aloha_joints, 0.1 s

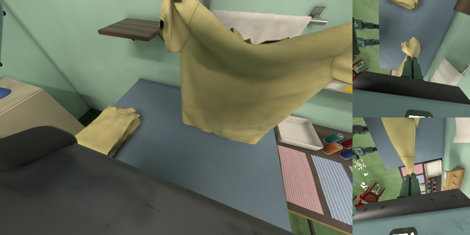R joints 158 29 -99 66 -59 115 -50, 509 -229 491, 0 0 -100, 100 2 0, 4. L joints 155 19 -94 63 121 -115 140, 509 144 490, -1 -1 -100, 100 1 -1, 3. Torso joints 418. Base. Head 20 52. Camera 179 26 518, 58 21 -78, 35 -94 0
[2.709, 0.336, -1.639, 1.092, 2.115, -2.000, 2.439, 0.02, 2.763, 0.508, -1.734, 1.160, -1.038, 2.014, -0.869, 0.03, 0.418, 0.000, 0.000, 0.000, 0.353, 0.900]

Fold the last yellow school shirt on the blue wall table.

[2.709, 0.336, -1.640, 1.092, 2.114, -2.000, 2.439, 0.00, 2.763, 0.508, -1.734, 1.160, -1.038, 2.014, -0.869, 0.06, 0.418, 0.000, 0.000, 0.000, 0.351, 0.898]
